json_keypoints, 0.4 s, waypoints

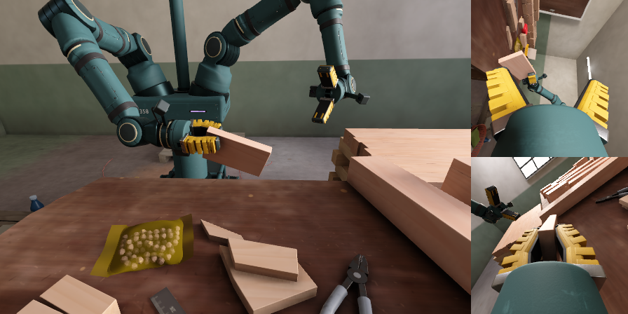R 563 222 141, 11 99 -3, 92 -11 -37, 17. L 437 477 213, 84 -54 0, 0 0 100, 86. Camera 1069 307 313, -92 -7 -40, -7 100 -1
{"right": {"points": [550.1, 102.4, 144.8, 546.3, 223.6, 147.7, 580.0, 219.5, 134.2]}, "left": {"points": [336.3, 542.7, 213.0, 437.0, 477.5, 266.3, 437.1, 477.5, 159.9]}}

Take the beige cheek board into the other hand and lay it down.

{"right": {"points": [508.5, 100.5, 136.4, 511.3, 219.4, 115.7, 536.7, 217.3, 124.1]}, "left": {"points": [300.6, 569.2, 226.3, 403.6, 507.3, 279.5, 403.3, 507.4, 172.3]}}
